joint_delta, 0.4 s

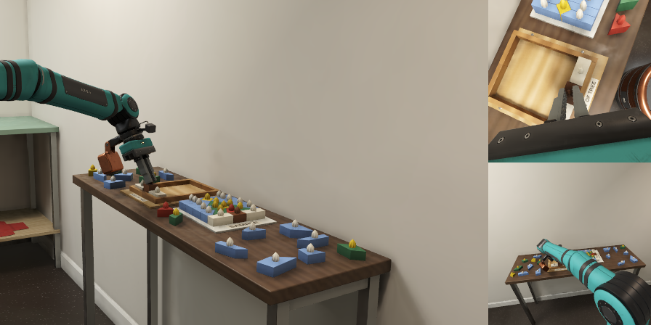R joints -43 11 95 -29 76 -87, 647 400 61, 32 -34 -89, -68 -73 3, 13. Camera 312 -1240 437, 35 92 -19, 93 -36 3

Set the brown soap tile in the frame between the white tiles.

R509494517525470498493
